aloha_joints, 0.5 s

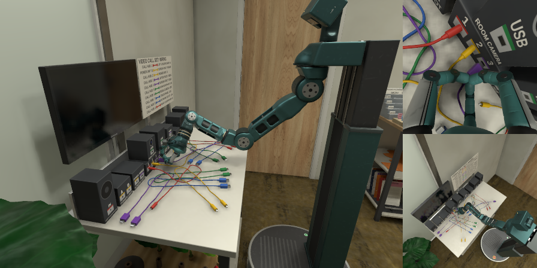R joints -3 40 78 36 -96 65, 692 94 33, 62 3 -78, 35 -90 25, 1, tips 0 -10 137, 5 3 135, -9 5 138. Torso joints 547. Base. Camera 297 1013 535, 21 -91 -35, -98 -22 -1
[-0.048, 0.694, 1.356, 0.633, -1.672, 1.135, 0.00, 0.000, -0.010, 0.137, 0.005, 0.003, 0.135, -0.009, 0.005, 0.138, 0.547, 0.000, 0.000, 0.000]

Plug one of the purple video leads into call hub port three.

[-0.041, 0.709, 1.312, 0.636, -1.650, 1.112, 0.00, 0.000, 0.000, 0.129, -0.005, -0.003, 0.127, 0.006, -0.003, 0.126, 0.547, 0.000, 0.000, 0.000]
